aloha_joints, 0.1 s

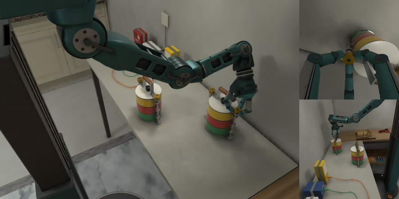R joints 1 47 53 -40 -102 -91, 608 -75 180, 0 1 -100, 12 99 1, 26, tips 0 -22 151, 18 10 152, -18 10 152. Torso joints 836. Base. Camera 8 -565 860, 30 69 -66, 90 -43 -4
[0.013, 0.817, 0.923, -0.702, -1.775, -1.596, 0.18, 0.000, -0.022, 0.151, 0.018, 0.010, 0.152, -0.018, 0.010, 0.152, 0.836, 0.000, 0.000, 0.000]

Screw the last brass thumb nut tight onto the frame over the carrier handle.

[0.022, 0.689, 1.178, -0.634, -1.573, -2.050, 0.18, 0.000, -0.020, 0.152, 0.020, 0.011, 0.152, -0.018, 0.011, 0.152, 0.836, 0.000, 0.000, 0.000]
